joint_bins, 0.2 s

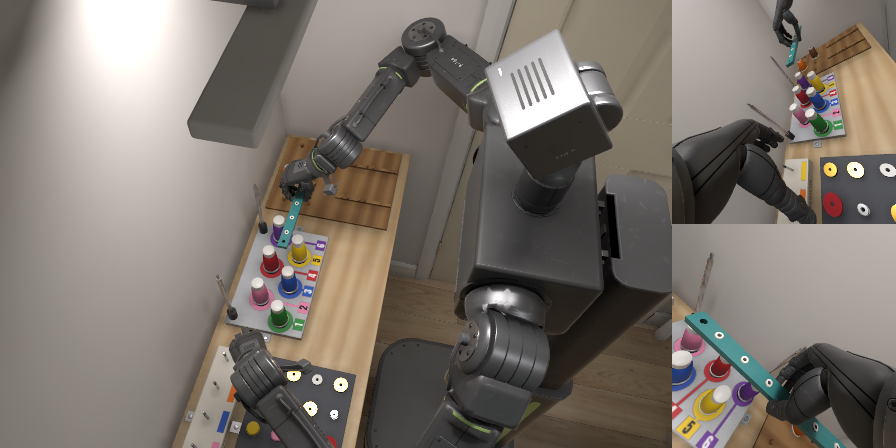R joints 75 60 -99 124 34 -65 78, 477 -197 212, 0 0 -100, 100 3 0, 19, tips 13 21 105, 18 53 106, 3 53 105, -10 51 103, -23 49 91. L joints 18 47 -26 115 63 -70 -19, 452 188 196, 0 0 -100, -57 82 0, 81, tips 13 10 103, 18 -89 104, 3 -89 105, -11 -90 102, -24 -88 86. Torso joints 818. Base. Camera 236 504 1201, 12 -54 -83, -98 -21 0

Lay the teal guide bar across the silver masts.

136 99 135 106 144 119 124 13 128 128 128 128 128 128 128 128 128 128 128 128 128 128 128 127 128 128 128 128 129 128 255 128 128 128 128 128 128 128 128 128 128 128 128 128 128 128 129 128 128 128
